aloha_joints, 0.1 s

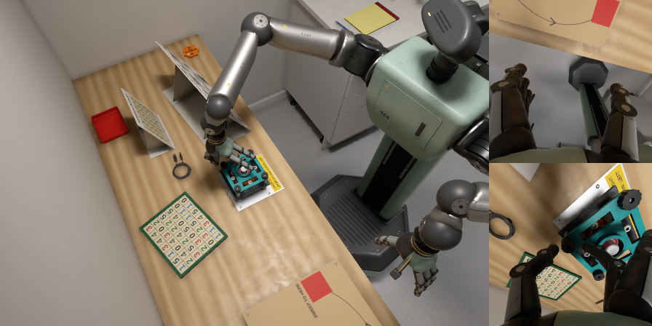R joints 115 43 -124 85 -75 22 -6, 579 -331 125, -4 4 -100, -72 70 6, 36, tips 0 -28 145, 23 103 129, 0 26 147, -23 103 129. L joints 151 47 -132 120 -78 36 -118, 440 281 278, 0 0 -100, 0 -100 0, 126, tips 0 76 145, 23 -74 147, 0 -74 147, -23 -74 147. Torso joints 697. Base. Camera 888 263 1222, -29 -43 -86, -80 61 -4
[2.630, 0.824, -2.301, 2.094, -1.359, 0.628, -2.061, 1.00, 0.000, 0.076, 0.145, 0.023, -0.074, 0.147, 0.000, -0.074, 0.147, -0.023, -0.074, 0.147, 2.000, 0.751, -2.156, 1.488, -1.314, 0.388, -0.109, 0.29, 0.000, -0.028, 0.145, 0.023, 0.103, 0.129, 0.000, 0.026, 0.147, -0.023, 0.103, 0.129, 0.697, 0.000, 0.000, 0.000]

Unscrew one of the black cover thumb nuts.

[2.630, 0.824, -2.301, 2.095, -1.358, 0.627, -2.060, 1.00, 0.000, 0.076, 0.145, 0.023, -0.074, 0.147, 0.000, -0.074, 0.147, -0.023, -0.074, 0.147, 1.971, 0.785, -2.092, 1.505, -1.334, 0.344, 0.400, 0.29, 0.000, -0.028, 0.145, 0.023, 0.103, 0.129, 0.000, 0.026, 0.146, -0.023, 0.103, 0.129, 0.698, 0.000, 0.000, 0.000]
